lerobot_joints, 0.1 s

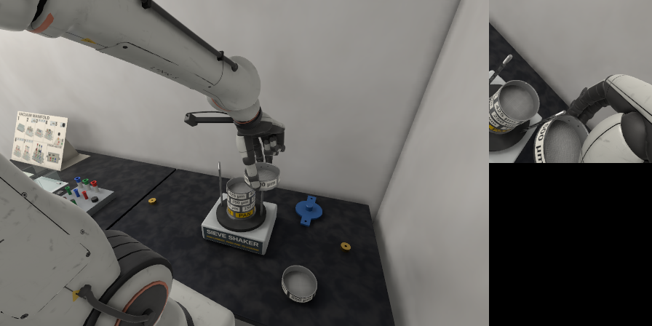R joints 4 -22 138 -9 30 -26, 485 -24 334, 4 -21 -98, 98 20 -1, 93, tips 21 8 177, 34 122 178, 9 123 178, -15 61 79, -31 59 72. Torso joints 583. Base. Camera -13 -227 671, 77 39 -50, 45 -89 0
{"j1.pos": 3.5, "j2.pos": -22.4, "j3.pos": 137.8, "j4.pos": -9.0, "j5.pos": 30.3, "j6.pos": -26.1, "grip.pos": 68, "thumb_x.pos": 21.5, "thumb_y.pos": 8.3, "thumb_z.pos": 176.6, "index_x.pos": 33.5, "index_y.pos": 122.2, "index_z.pos": 178.1, "middle_x.pos": 8.9, "middle_y.pos": 123.4, "middle_z.pos": 177.6, "ring_x.pos": -14.6, "ring_y.pos": 61.1, "ring_z.pos": 79.5, "little_x.pos": -31.2, "little_y.pos": 59.4, "little_z.pos": 71.8, "t1.pos": 583.1, "forward.pos": 0.0, "left.pos": 0.0, "turn_left.pos": 0.0}

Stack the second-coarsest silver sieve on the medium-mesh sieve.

{"j1.pos": -3.7, "j2.pos": -22.3, "j3.pos": 137.3, "j4.pos": -19.0, "j5.pos": 31.6, "j6.pos": -11.5, "grip.pos": 57, "thumb_x.pos": 22.5, "thumb_y.pos": 26.4, "thumb_z.pos": 176.7, "index_x.pos": 32.5, "index_y.pos": 112.9, "index_z.pos": 178.0, "middle_x.pos": 8.8, "middle_y.pos": 113.2, "middle_z.pos": 176.5, "ring_x.pos": -14.9, "ring_y.pos": 61.5, "ring_z.pos": 79.1, "little_x.pos": -30.5, "little_y.pos": 59.3, "little_z.pos": 71.8, "t1.pos": 583.1, "forward.pos": 0.0, "left.pos": 0.0, "turn_left.pos": 0.0}
